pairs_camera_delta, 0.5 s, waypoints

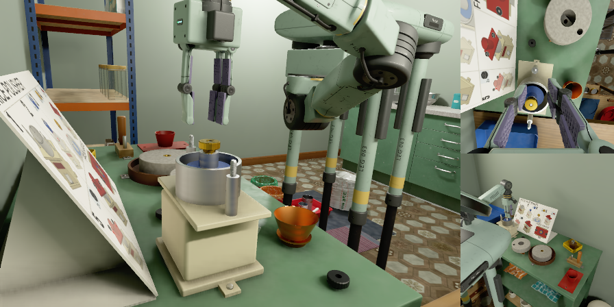R -40 -64 473, -7 96 27, 84 -9 53, 38. Base. Camera 1135, 5 -96 -26

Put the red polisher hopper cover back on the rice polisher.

position x=-54 y=-29 z=+190 rotation rx=+9.8 ry=-9.1 rz=+8.4 grip=+47 | base forward=+0 left=+0 turn_left=+0.0
